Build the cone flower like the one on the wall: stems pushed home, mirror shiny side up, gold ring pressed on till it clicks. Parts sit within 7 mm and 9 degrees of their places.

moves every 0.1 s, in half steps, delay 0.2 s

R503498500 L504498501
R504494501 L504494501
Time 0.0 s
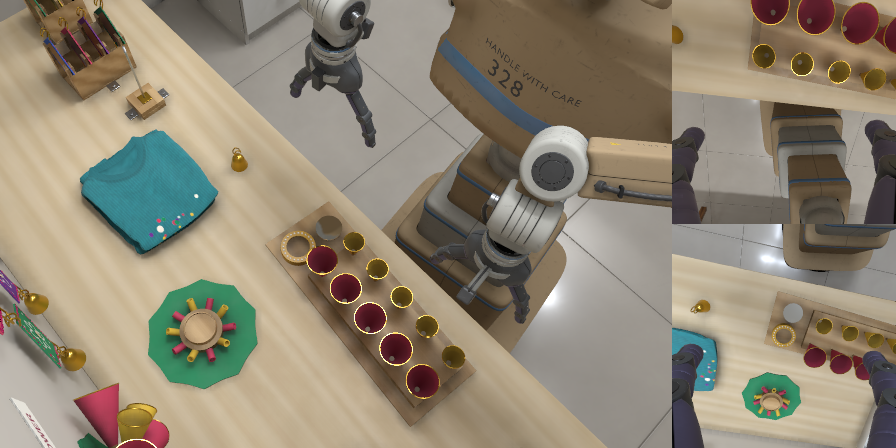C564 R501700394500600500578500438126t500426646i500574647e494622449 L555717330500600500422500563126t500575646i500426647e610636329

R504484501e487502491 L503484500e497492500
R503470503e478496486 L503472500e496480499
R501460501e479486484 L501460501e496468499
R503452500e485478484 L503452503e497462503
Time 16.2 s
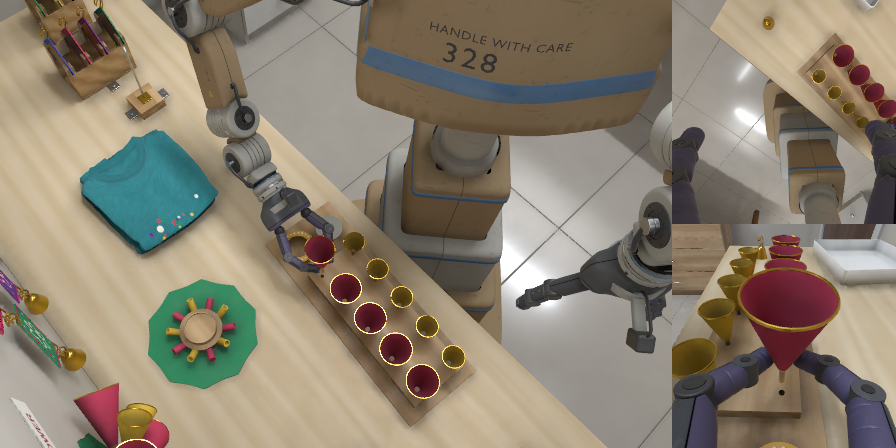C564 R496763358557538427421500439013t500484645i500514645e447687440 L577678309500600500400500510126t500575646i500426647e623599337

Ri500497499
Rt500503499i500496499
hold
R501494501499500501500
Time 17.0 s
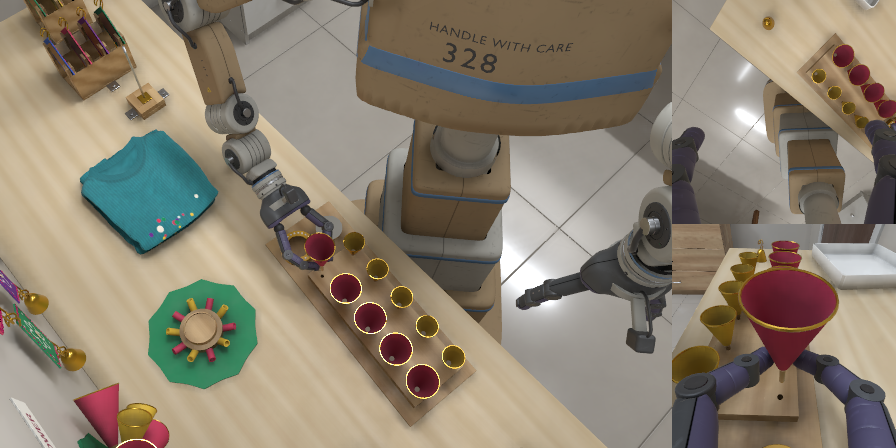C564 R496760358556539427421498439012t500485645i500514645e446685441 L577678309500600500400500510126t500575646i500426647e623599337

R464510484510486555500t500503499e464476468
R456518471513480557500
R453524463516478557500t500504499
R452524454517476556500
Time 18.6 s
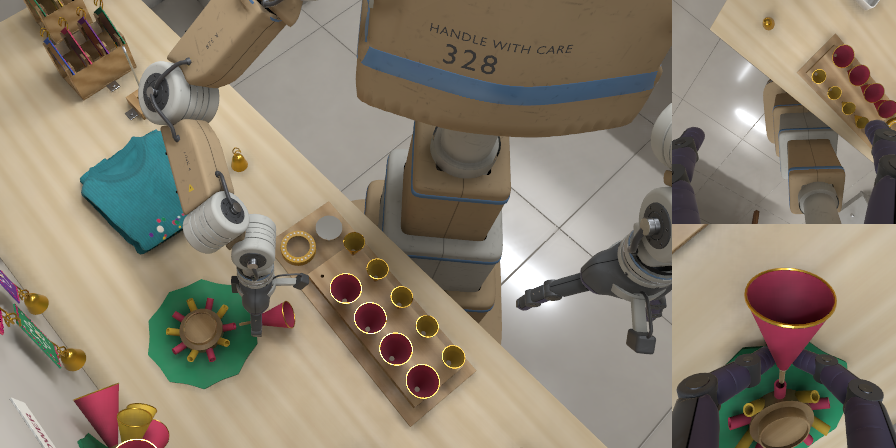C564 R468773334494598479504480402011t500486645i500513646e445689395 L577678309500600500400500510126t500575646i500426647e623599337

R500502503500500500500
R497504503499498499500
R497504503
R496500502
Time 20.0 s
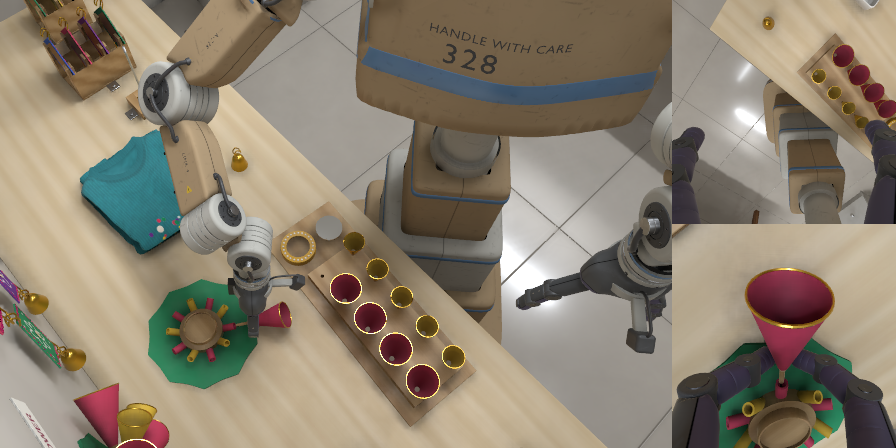C564 R466775334494598479505480402010t500486645i500513646e444689395 L577678309500600500400500510126t500575646i500426647e623599337

R489502501
R489502501
R489500501
R492500500
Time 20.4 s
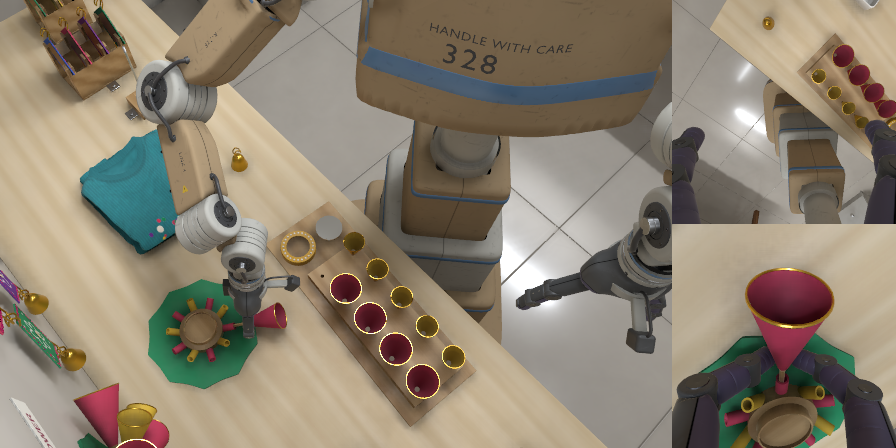C564 R464776334494598479505480402010t500486645i500513646e444688395 L577678309500600500400500510126t500575646i500426647e623599337

R494500500
R497498500
R499498501
R499498501
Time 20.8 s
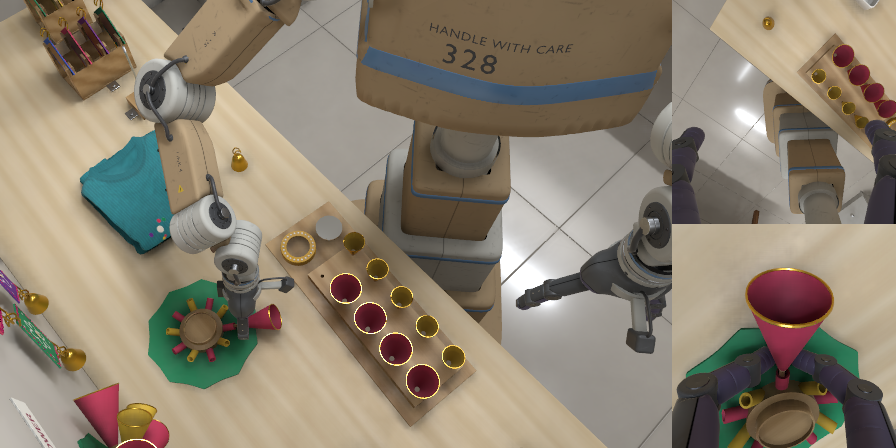C564 R462777333494598479505480402010t500486645i500513646e443688395 L577678309500600500400500510126t500575646i500426647e624599337

hold
hold
hold
Rt500502499i500497499
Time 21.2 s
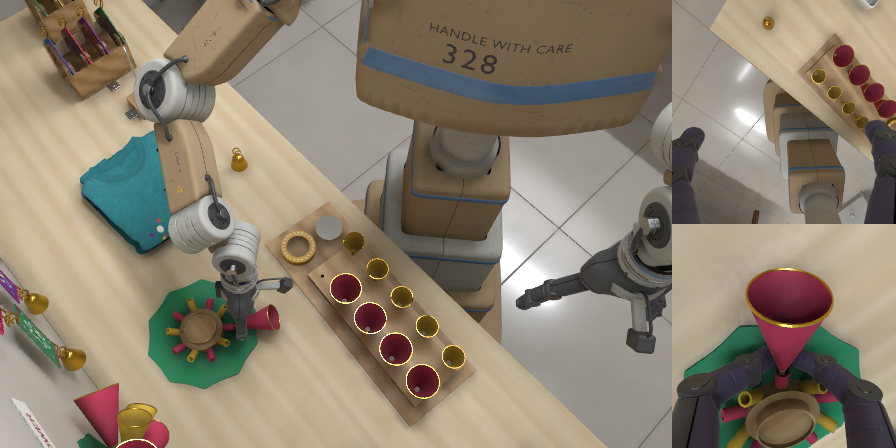C564 R461777333494598479505480402010t500486645i500513646e443688395 L577678309500600500400500510126t500575646i500426647e624599337

Rt500499500i500499500
Rt500498500i500502500
Rt500496500i500505500
Rt500489500i500512500
Ri500511500
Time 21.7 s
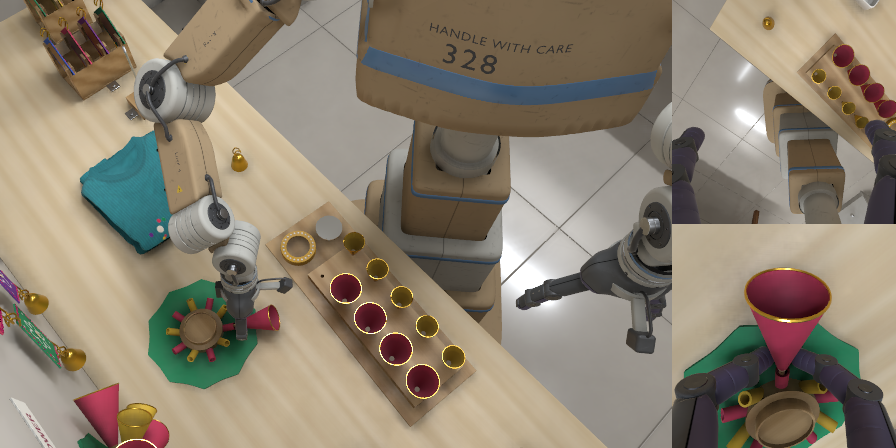C564 R461777333494598479505480402012t500484645i500513646e443688395 L577678309500600500400500510126t500575646i500426647e624599337

Ri500509501
hold
R502492504
R502486504
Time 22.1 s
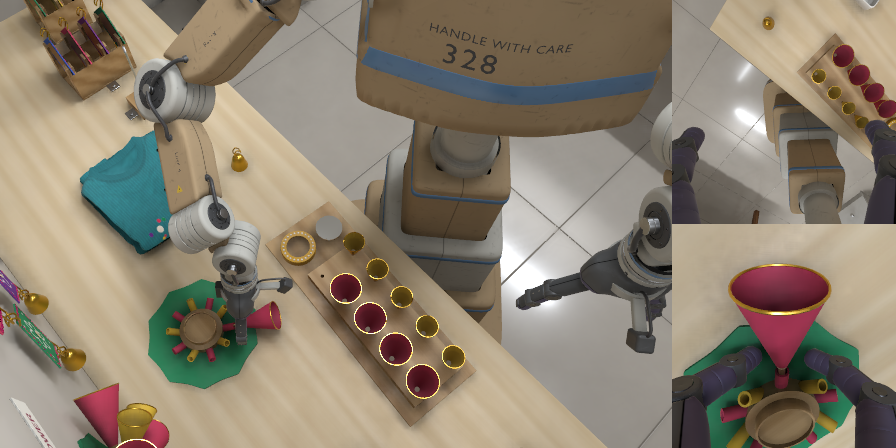C564 R461777333494598479505480402035t500474645i500525646e443688395 L577678309500600500400500510126t500575646i500426647e624599337

R503476505t500500501
R503462508
R509452514500500492500
R518446516497500473500
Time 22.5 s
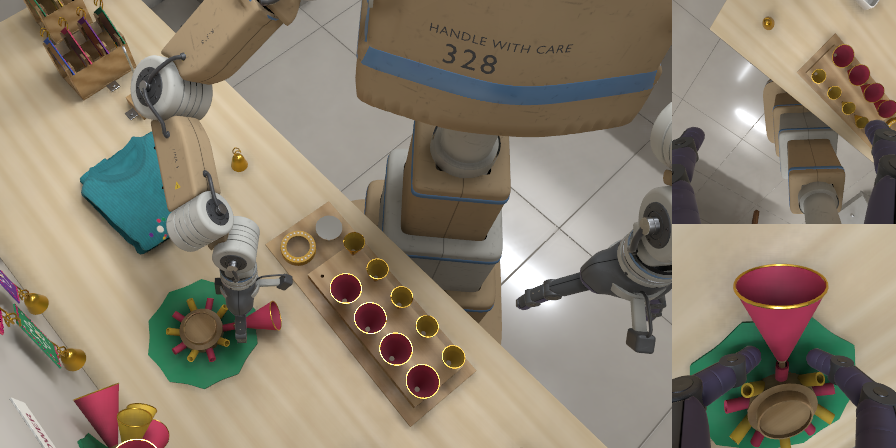C564 R461774334494598479505479402036t500473646i500526647e442687396 L577678309500600500400500510126t500575646i500426647e624599337

R536450516496504456500
R559458518498512445500
R582472520501520439500
R600486520505522435500
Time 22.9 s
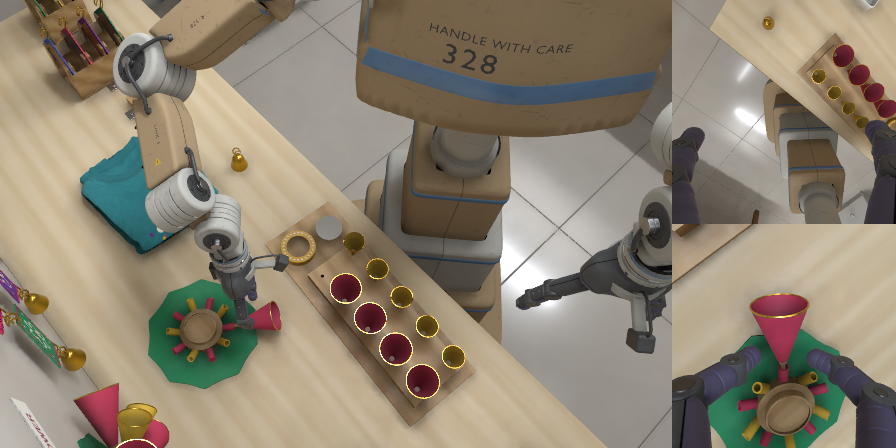C564 R468763337516596477497477403036t500473646i500526647e437682401 L577678309500600500400500510126t500575646i500426647e623599337

R605498524508520432500
R591510525509516436500
R575516524507508442500
R552514520502500453500
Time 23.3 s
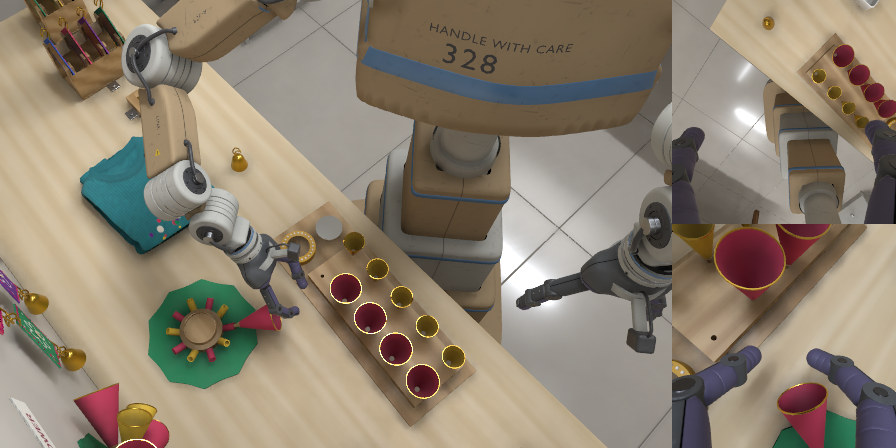C564 R489761342555580476474489404036t500473646i500526647e438684407 L577678309500600500400500510126t500575646i500426647e624599337

R535512515500498467500
R520508507499498480500
R509502502498498490500
hold
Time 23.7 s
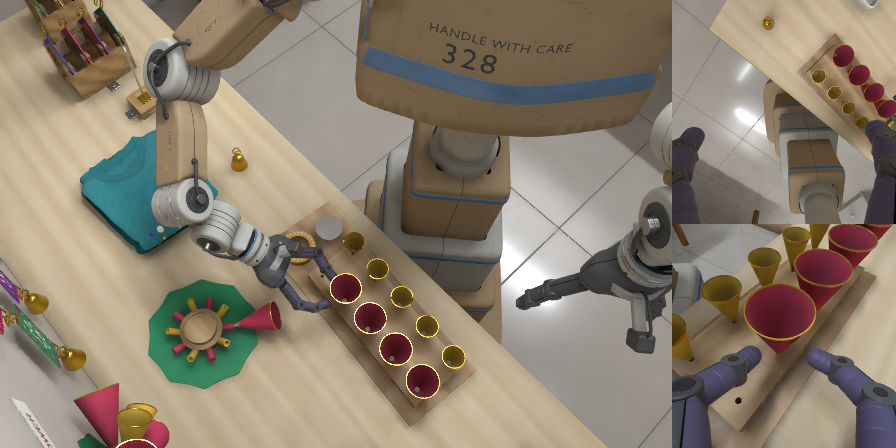C564 R499764345577560476471499404036t500473646i500526647e444691407 L577678309500600500400500510126t500575646i500426647e623599337

R503498503
hold
hold
R504498501
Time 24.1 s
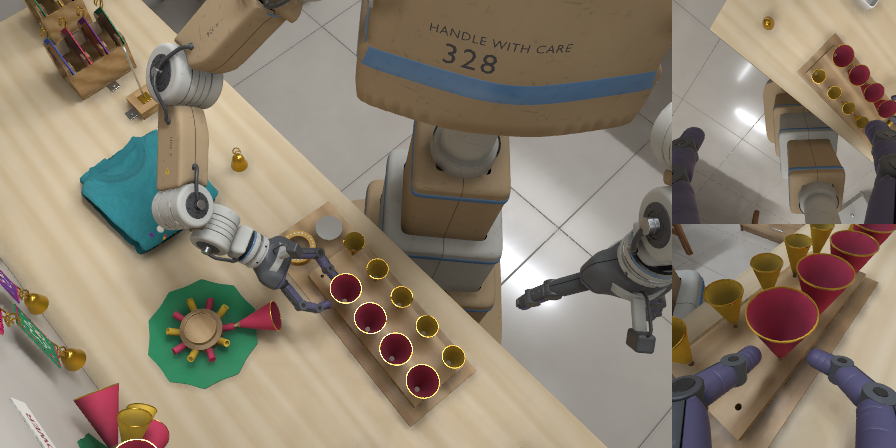C564 R500764345579557476472500404036t500473646i500526647e445692406 L577678309500600500400500510126t500575646i500426647e623599337

R509500502
R514504502
R518506500t500502499i500498499
R521508497t500501500i500498500
R520510496t500501500i500499500
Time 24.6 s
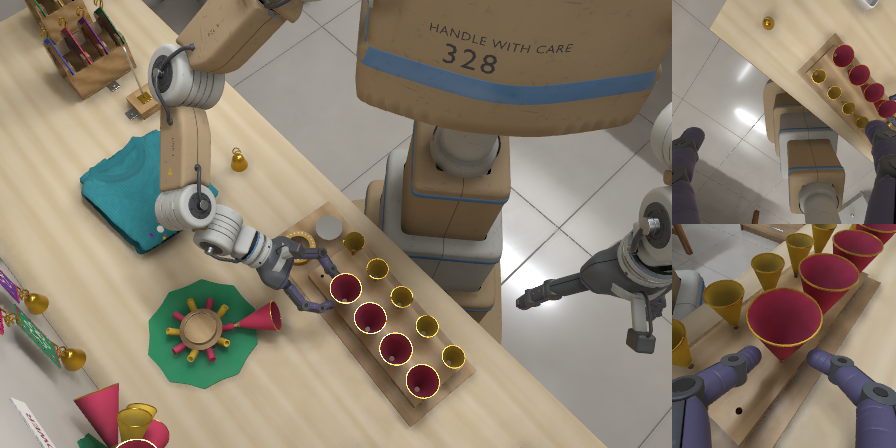C564 R501765345579557477472500404036t500473646i500526647e446692406 L577678309500600500400500510126t500575646i500426647e623599337

R518510498
R515506498
R508502500
hold
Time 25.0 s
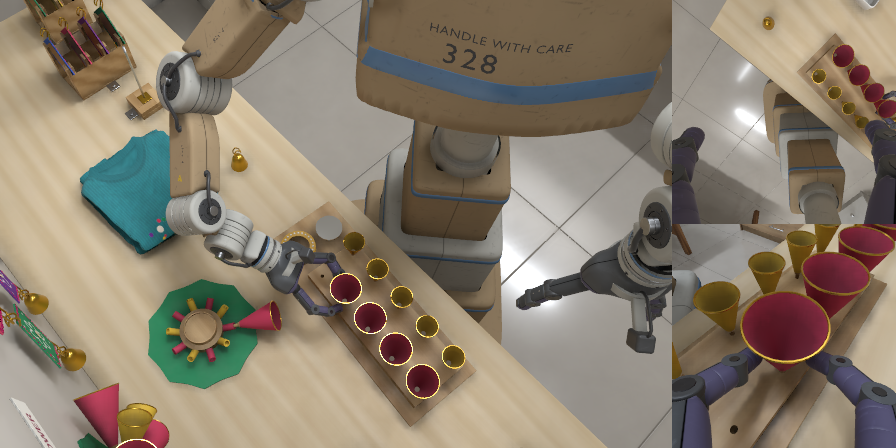C564 R505768344579557477472500404034t500475646i500525647e448694404 L577678309500600500400500510126t500575646i500426647e623599337

hold
Rt500506500i500494500
Rt500502500i500498500
Rt500505498i500493498
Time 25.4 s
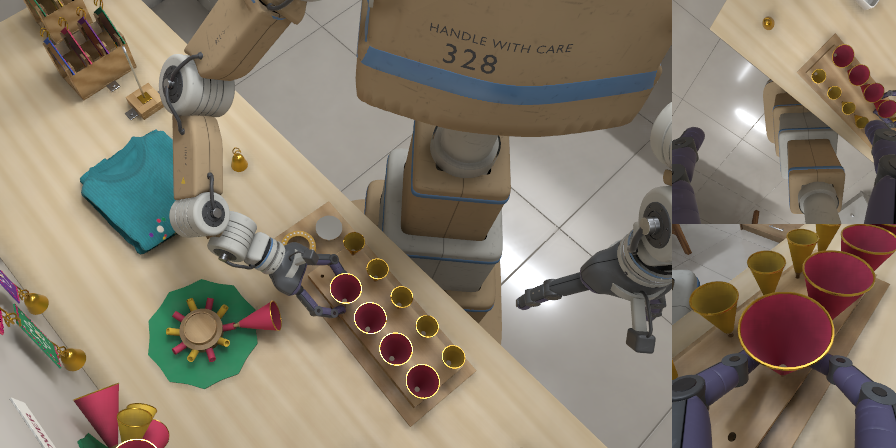C564 R506769344579557477472500404033t500475646i500525647e449695404 L577678309500600500400500510126t500575646i500426647e623599337

Rt500505500i500495500
hold
Rt500501500i500498500
Rt500503498i500493497
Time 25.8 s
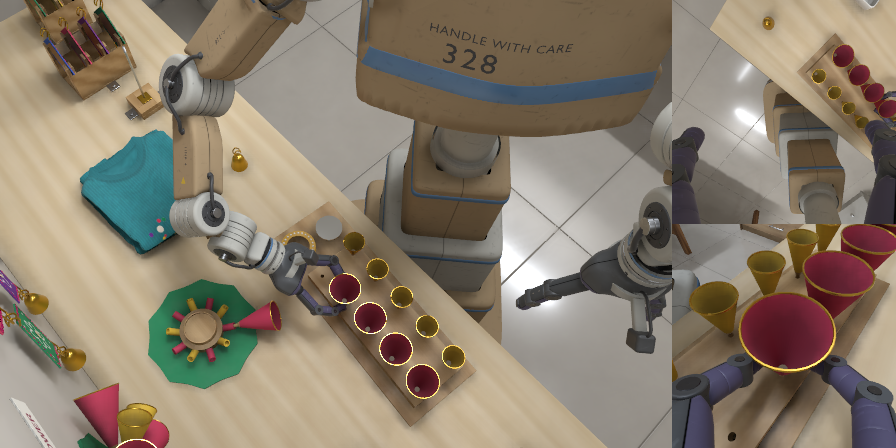C564 R506769344579557477472500404024t500479646i500520646e449695404 L577678309500600500400500510126t500575646i500426647e623599337

hold
R503496503t500506498i500491497
R503490503i500493498
R501482501
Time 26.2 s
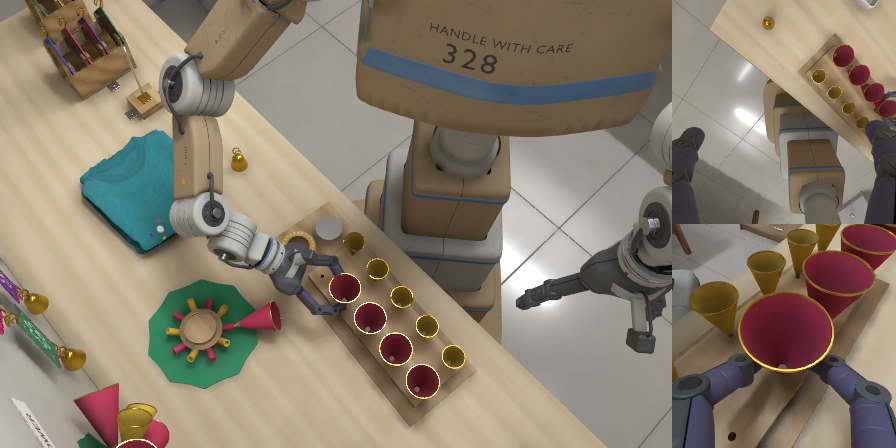C564 R506769344579557477472500404023t500480646i500519646e449695404 L577678309500600500400500510126t500575646i500426647e623599337

R501474501
R503468503
R503470503
R503476503
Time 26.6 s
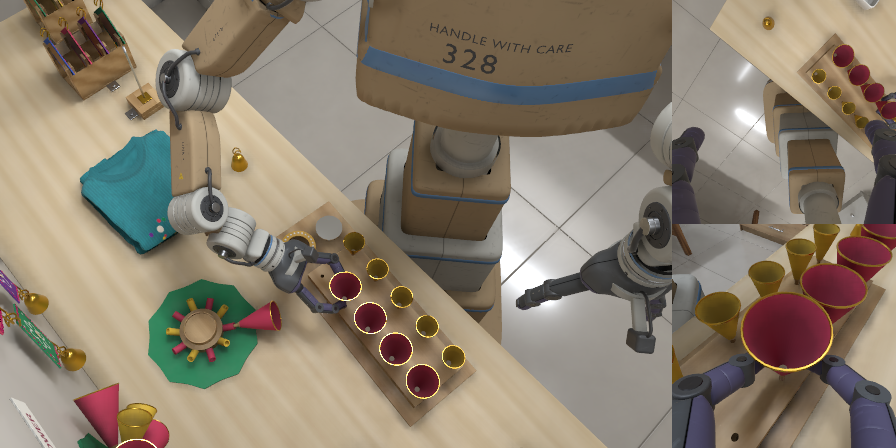C564 R506765344578557477472500404022t500481646i500519646e448694405 L577678309500600500400500510126t500575646i500426647e623599337

R501486501
hold
hold
hold
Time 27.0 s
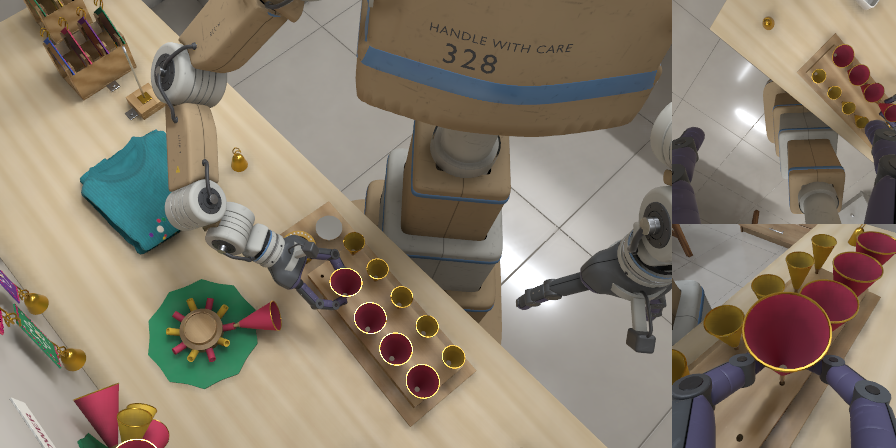C564 R506761344578557477472500404021t500481645i500519646e446693407 L577678309500600500400500510126t500575646i500426647e623599337

R503490503499498501500
R500484503492494506500
R490478502473484521500
R479474503454472534500e466468520
R462474504444462544500
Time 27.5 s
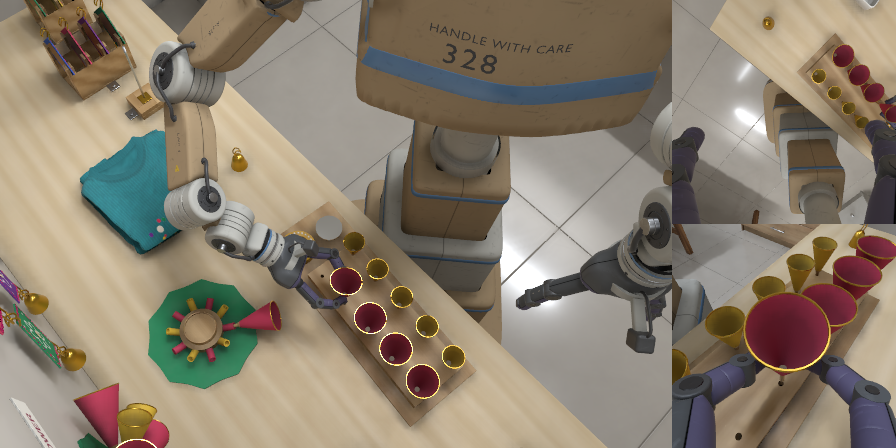C564 R506760344578558477474497404020t500481645i500518646e445692408 L577678309500600500400500510126t500575646i500426647e623599337

R445478502442458550500
R426484501445454553500
R415490502449452554500
R406496499453450552500
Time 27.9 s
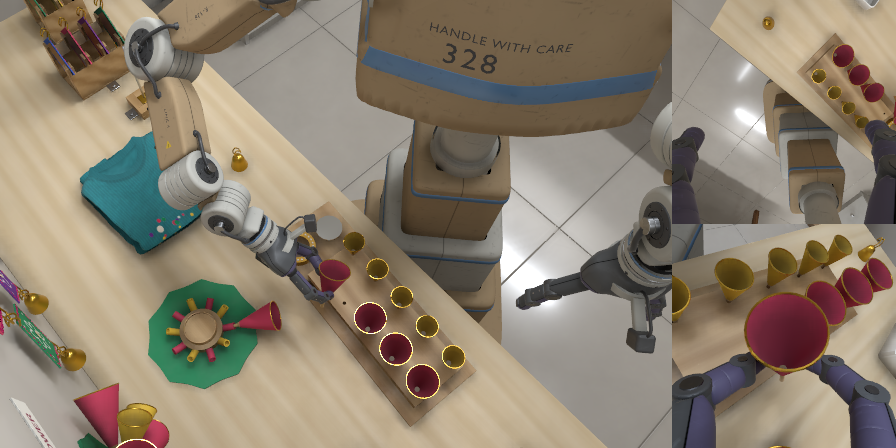C564 R497755344564571470507456410020t500481645i500518646e437683413 L577678309500600500400500510126t500575646i500426647e623599337

R401502500458448553500
R398508500463448553500
R397512501467448551500
R397516501472446550500
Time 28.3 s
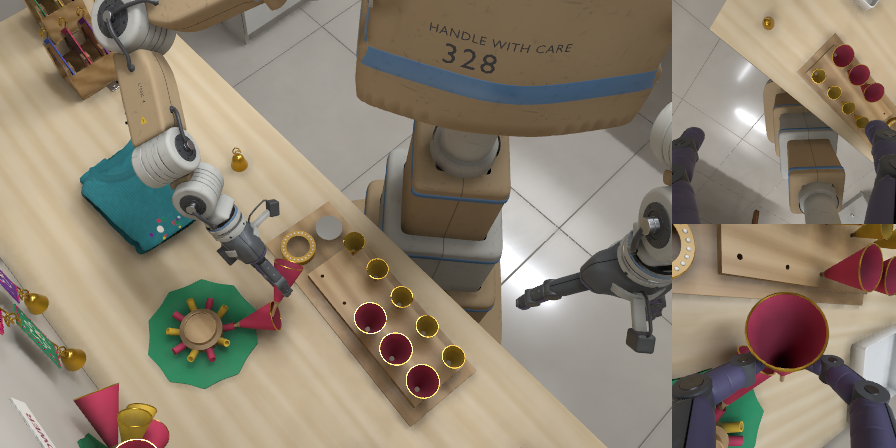C564 R476755343546581464557442442020t500482645i500518646e429671415 L577678309500600500400500510126t500575646i500426647e623599337

R397518501474446550500
R397520504476444551500
R400522507480444552500
R404522508484442550500
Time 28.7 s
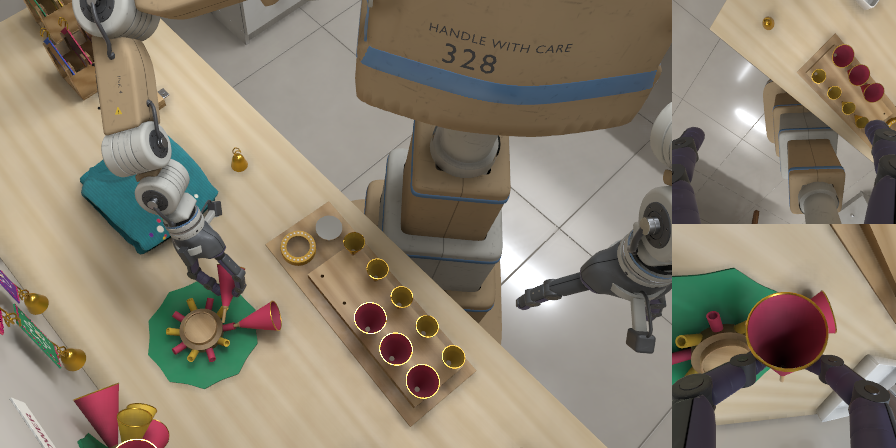C564 R452759343530587460591462485019t500482645i500518646e426664415 L577678309500600500400500510126t500575646i500426647e624599337

R408522509486438549500
R416522510487436547500
R426522511488436546500
R438520512491434540500
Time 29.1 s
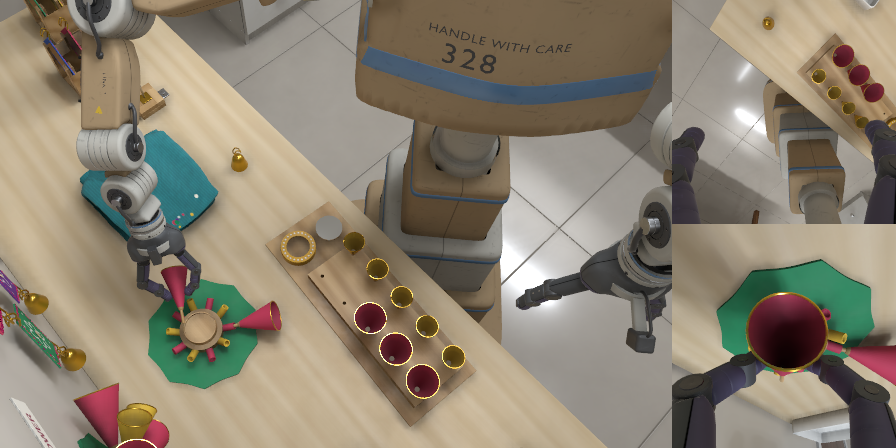C564 R433764344517589458597493524019t500482645i500518646e425663414 L577678309500600500400500510126t500575646i500426647e624599337

R454518512492432536500
R475516507493432534500
R490510502493438532500
R504506498495458520500
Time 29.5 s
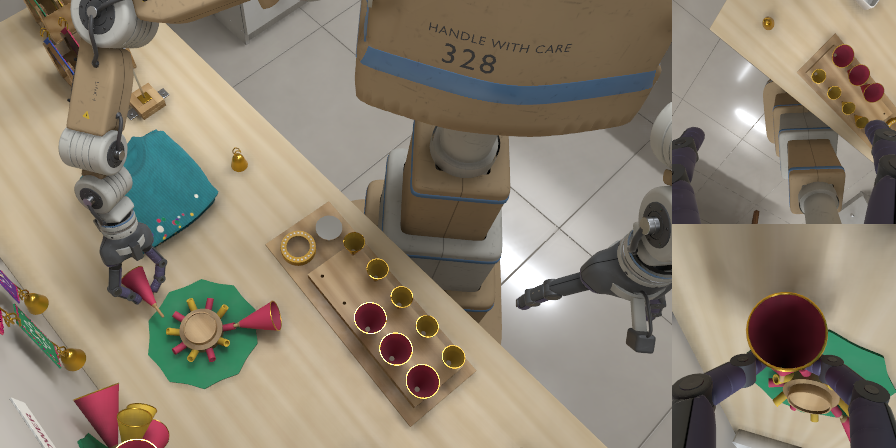C564 R417770346509590457570524567019t500482645i500518646e426666411 L577678309500600500400500510126t500575646i500426647e624599337

R510504498498478511500
hold
R504496501
hold
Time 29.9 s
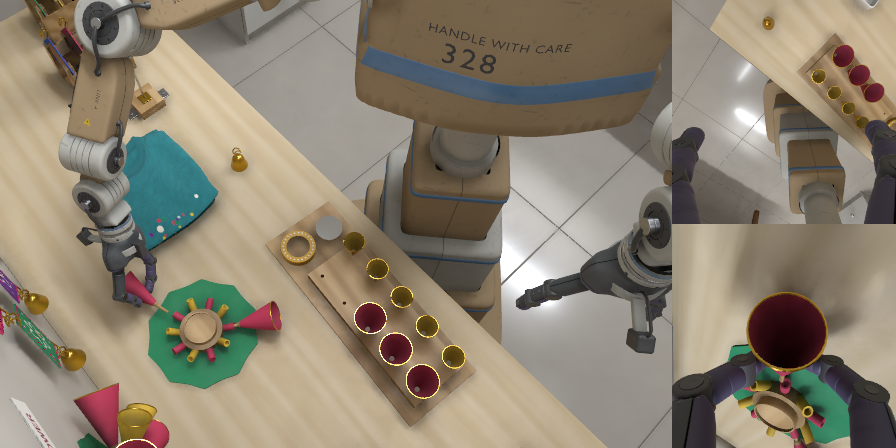C564 R415773346509590457533538586019t500482645i500518646e427667409 L577678309500600500400500510126t500575646i500426647e624599337

hold
R507498504
R509498505
R510498504
R507498501500500503500
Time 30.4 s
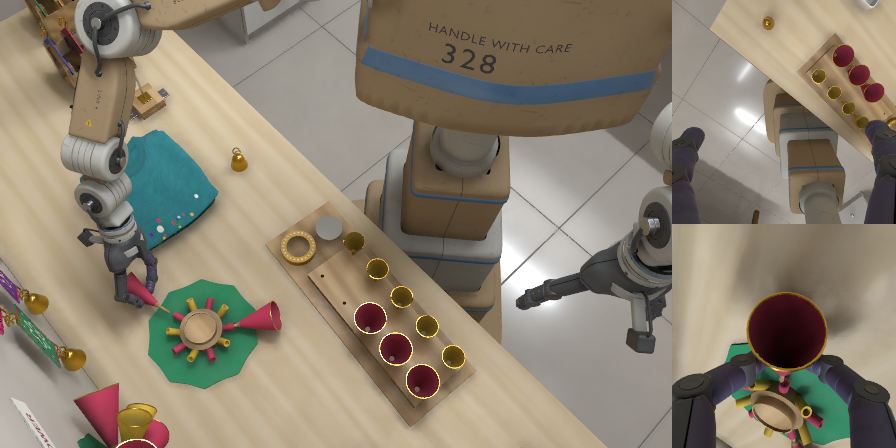C564 R415773345509590457533538587019t500482645i500518646e427667410 L577678309500600500400500510126t500575646i500426647e624599337

R506498500
R504496501500500500500
hold
hold
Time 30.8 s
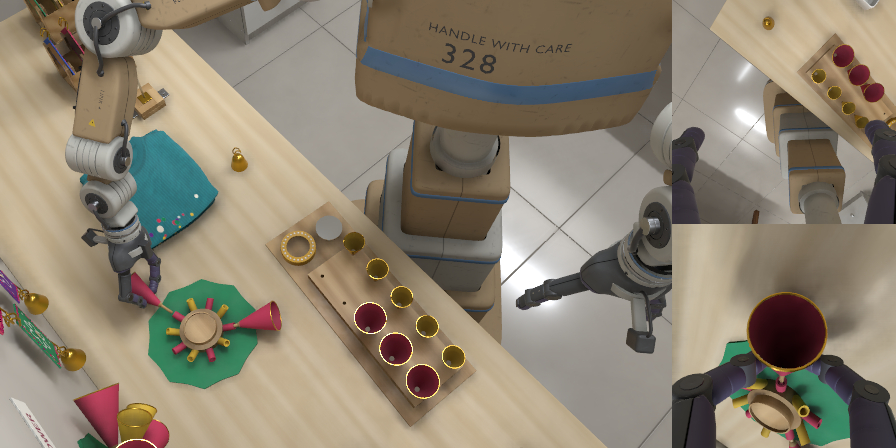C564 R417773346508590457532538587019t500482645i500518646e427667410 L577678309500600500400500510126t500575646i500426647e624599337

R503496503
R504498501
R506498500
R510498498
R511500497
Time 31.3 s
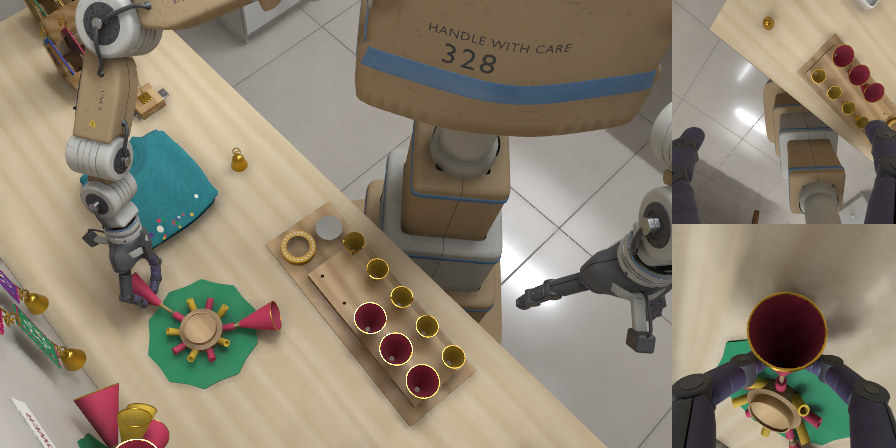C564 R417774346508590457533538587019t500482645i500517646e427667410 L577678309500600500400500510126t500575646i500426647e624599337

R512502495
R515502495
R515500495
R511500497
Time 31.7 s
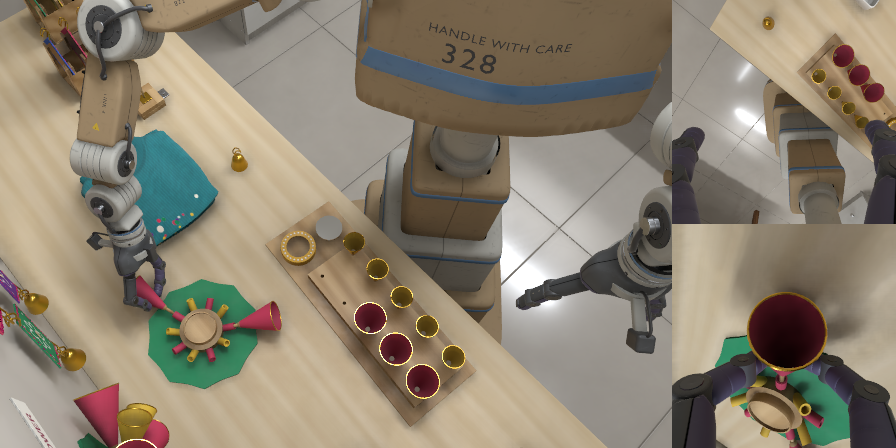C564 R419775344508590458533538587019t500482645i500517646e428668409 L577678309500600500400500510126t500575646i500426647e624599337

R508498500
R507498501
hold
R504496501
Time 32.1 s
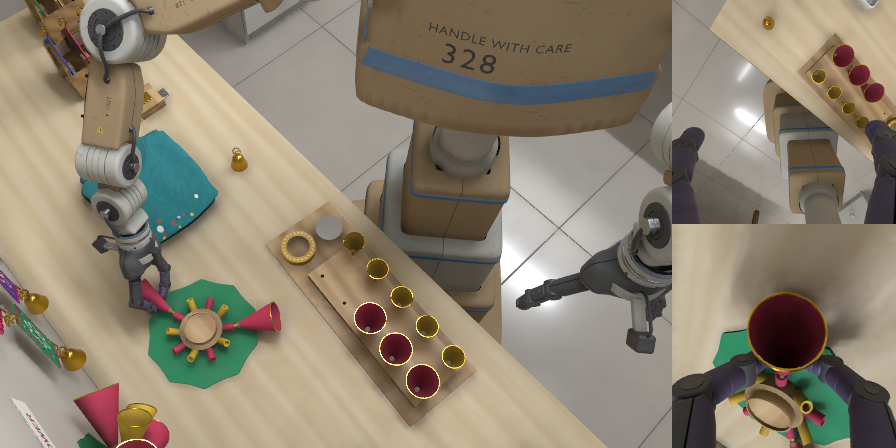C564 R421775343508590458533538587019t500482645i500517646e428669409 L577678309500600500400500510126t500575646i500426647e624599337

R503496500
hold
hold
R503496503
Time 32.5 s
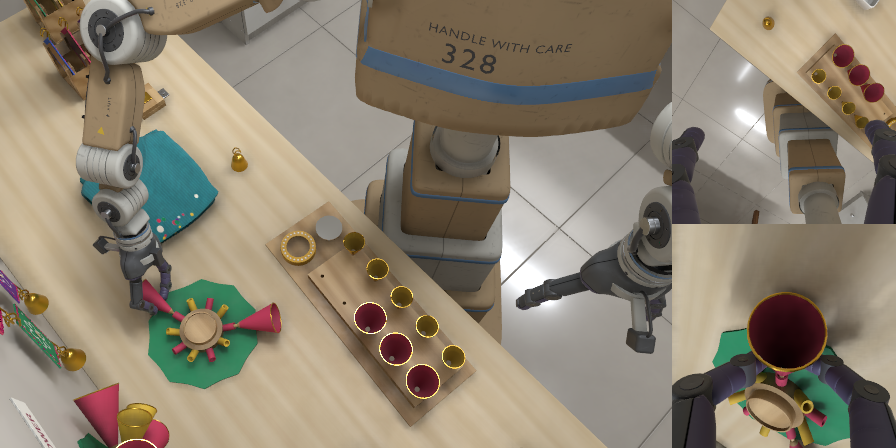C564 R421775343508590457533538587019t500482645i500517646e428670409 L577678309500600500400500510126t500575646i500426647e624599337

hold
Rt500503499i500496499
Rt500501500i500499500
Rt500499500i500501500
Rt500497500i500503500
Rt500495500i500505500
Rt500493500i500507500
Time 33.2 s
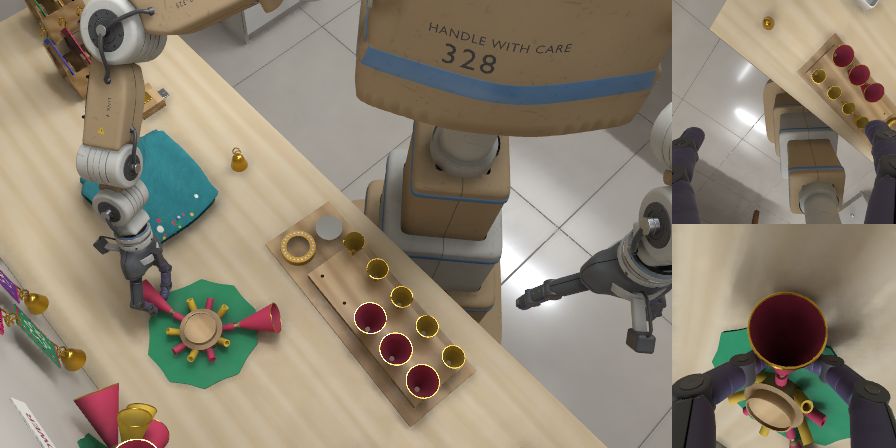C564 R421775343508590457533538587021t500481645i500519646e428670409 L577678309500600500400500510126t500575646i500426647e624599337

hold
hold
Ri500502501
R502490504
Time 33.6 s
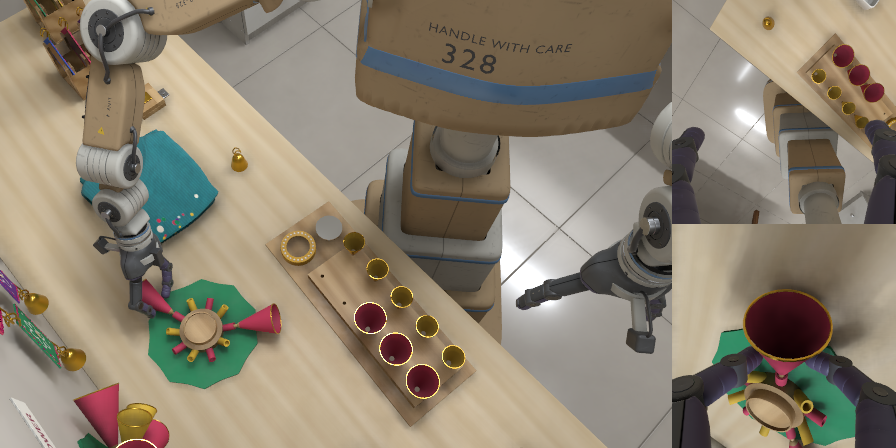C564 R421775343508590457533538587035t500474645i500525646e428670409 L577678309500600500400500510126t500575646i500426647e624599337

R500482508
R499468516t500499501
R501458520498506493500
R505462518496528475500
R513472512492552455500t500501500i500499500
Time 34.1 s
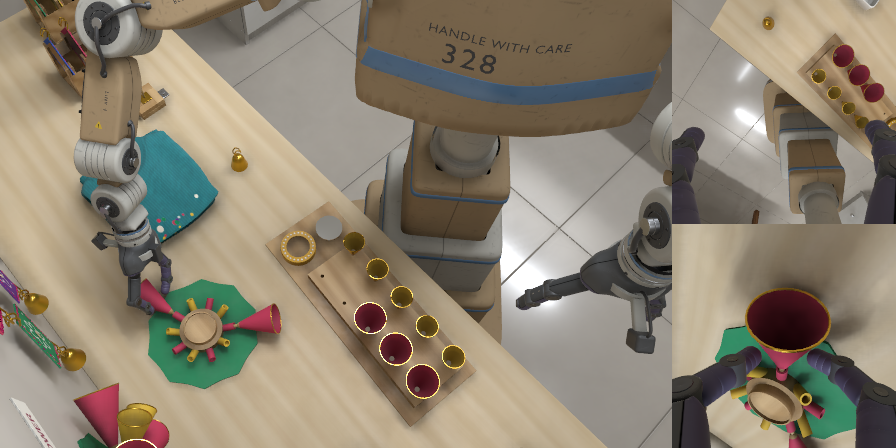C564 R421773344508590457533538587036t500474645i500527647e427666410 L577678309500600500400500510126t500575646i500426647e624599337

R523480507493560442500t500510497i500486496
R534484504495562437500t500504500i500497500
R548486500498560434500t500512497i500483495
R555486498500558431500t500497501i500504501
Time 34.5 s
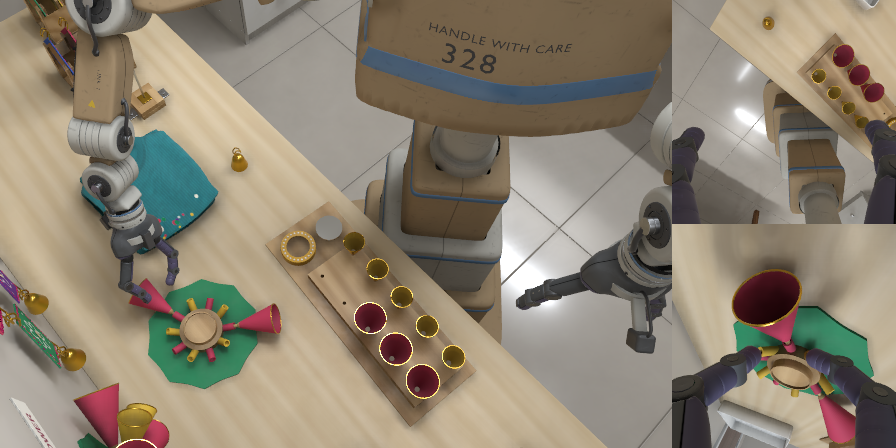C564 R424766347519584449568526569032t500475646i500524646e425662415 L577678309500600500400500510126t500575646i500426647e624599337

R564488498506556427500i500505501
R569488498507550429500
R578488497511550424500
R582490498514546421500
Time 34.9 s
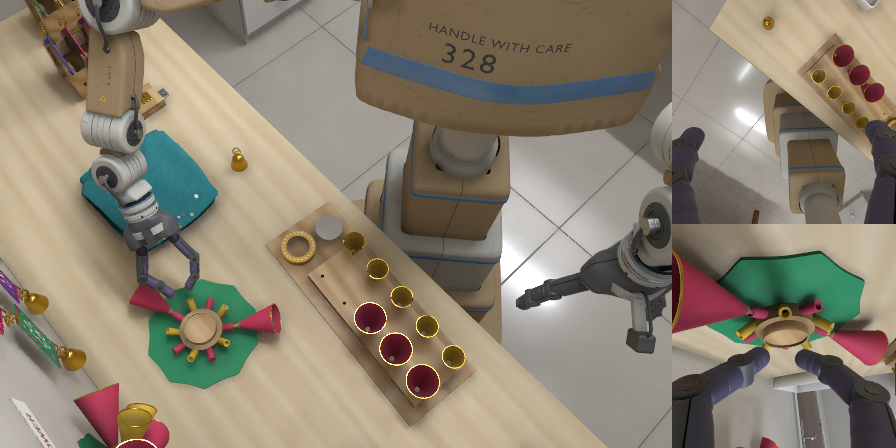C564 R435764346534571438593482531024t500478645i500519645e427666420 L577678309500600500400500510126t500575646i500426647e624599337

R586494500518542420500
R588496498521540420500
R592496499525536418500
R592500502527530419500
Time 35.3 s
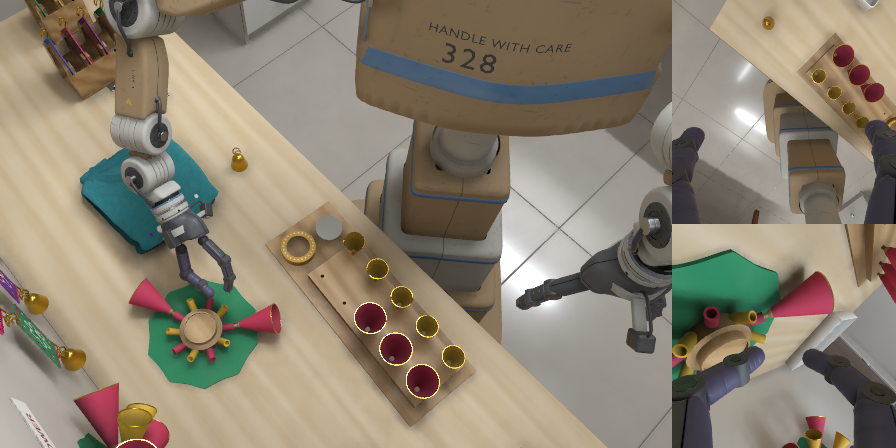C564 R453762345548554430572430496030t500476646i500523646e433676426 L577678309500600500400500510126t500575646i500426647e624599337

R594504501531528418500
R594506501534524417500
R592508502537520417500
R591512501541518418500
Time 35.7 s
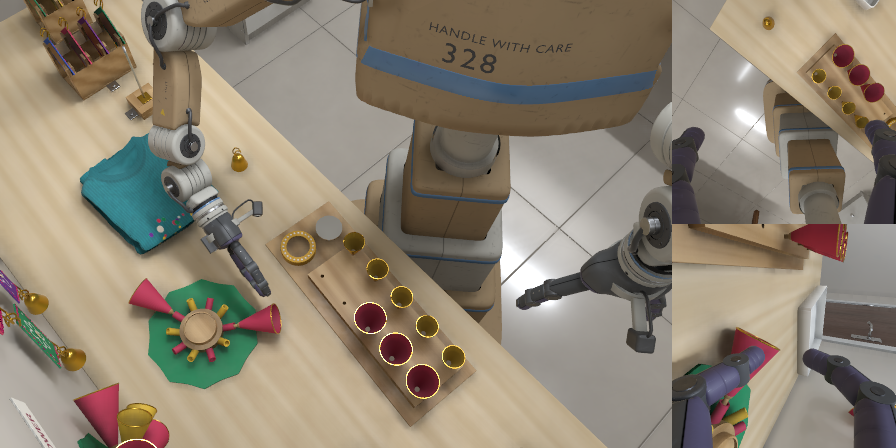C564 R471762344557537427522407470030t500476646i500523646e443688429 L577678309500600500400500510126t500575646i500426647e624599337

R586516497544516421500
R583520494548514422500
R576520487551514428500
R568518481553512435500
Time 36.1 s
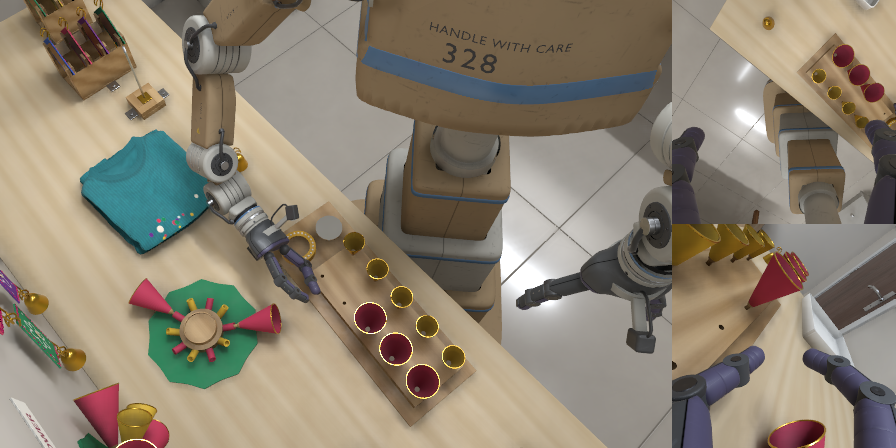C564 R493765344564519425454432443030t500476646i500523646e456699426 L577678309500600500400500510126t500575646i500426647e623599337

R557514476545510449500
R544512472535506464500
R527506479519504479500
R515502486507502493500
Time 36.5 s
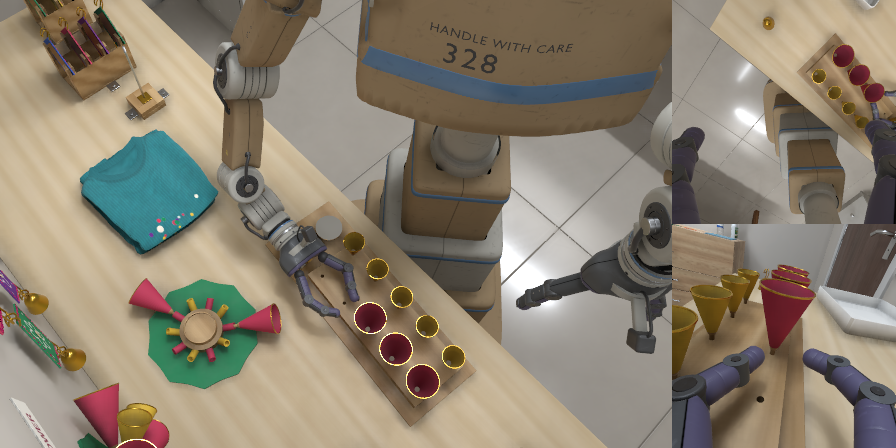C564 R508769340565515425426487434030t500476646i500523646e467705419 L577678309500600500400500510126t500575646i500426647e623599337

R508498494
hold
hold
R500498503
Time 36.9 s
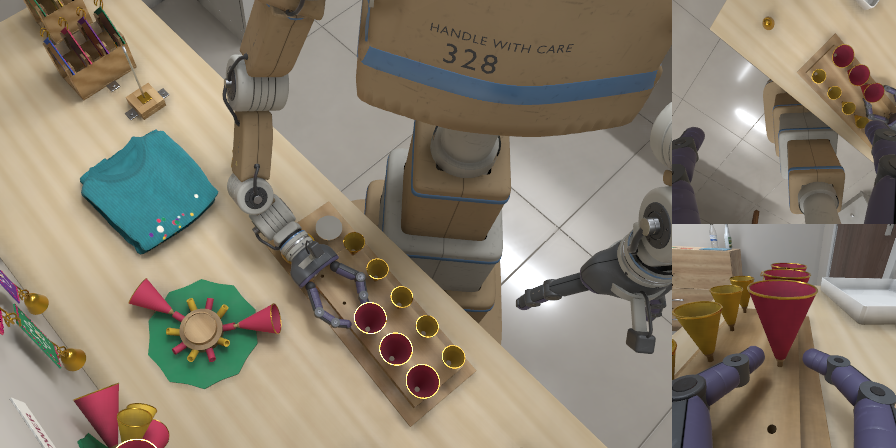C564 R512771336565515425425500434030t500476646i500523646e470707415 L577678309500600500400500510126t500575646i500426647e623599337

R501498501
R508498497500500500500
R515500492
R519502488t500504499i500495499
R519502485t500499500i500501500
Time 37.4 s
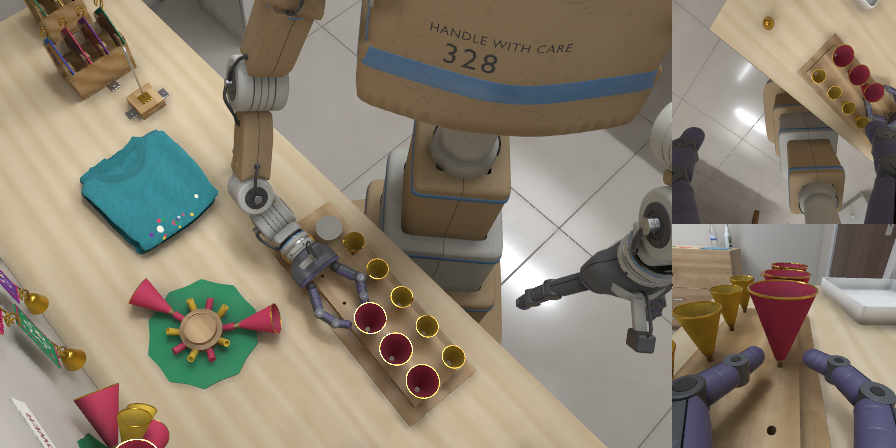C564 R512771335565515426425500434030t500476646i500523646e471707415 L577678309500600500400500510126t500575646i500426647e623599337

R518500486t500503499i500496499
R512500489t500499501i500501501
R507500495t500503499i500496499
Rt500504499i500494498
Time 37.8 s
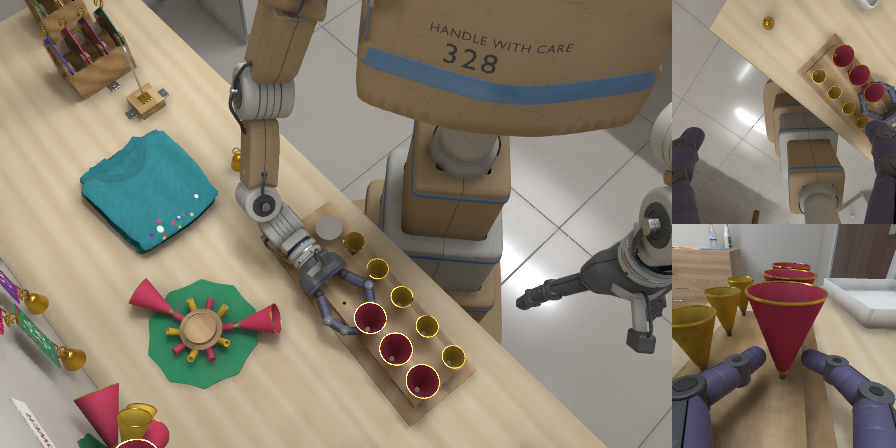C564 R516771332565515425425500434028t500477645i500522646e473708412 L577678309500600500400500510126t500575646i500426647e623599337

Rt500500501i500501500
Rt500502501i500498501
Rt500503501
Rt500505500i500497501
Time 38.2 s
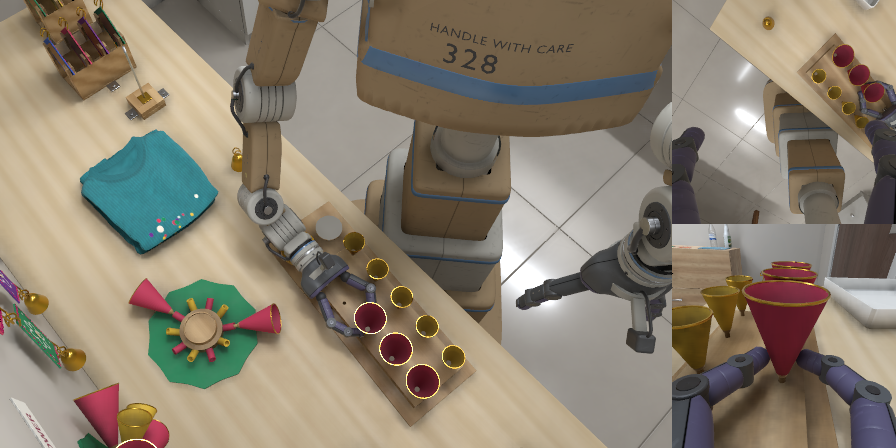C564 R517772331565515425425500434021t500480645i500518645e474708411 L577678309500600500400500510126t500575646i500426647e623599337

Rt500504500i500496500
Rt500502499i500496499
Ri500495498
R501496501t500504499i500493498
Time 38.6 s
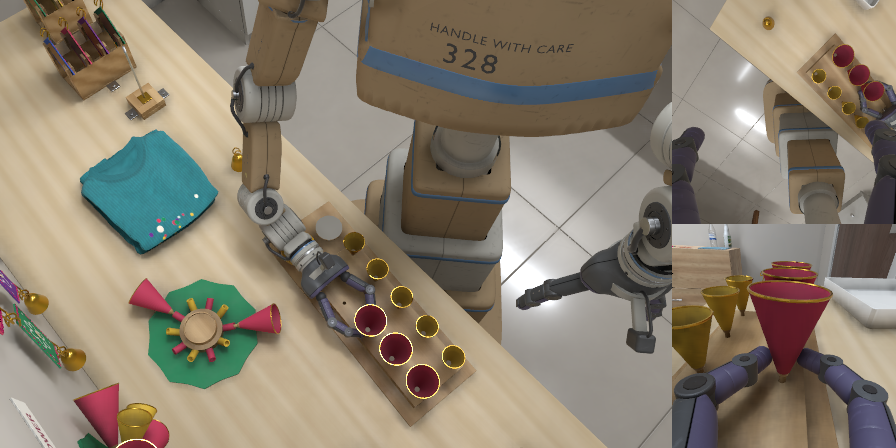C564 R517772331565515426425500434019t500483646i500518647e474708411 L577678309500600500400500510126t500575646i500426647e623599337

R501490501i500494498
R501482501
R503474503
R503468503
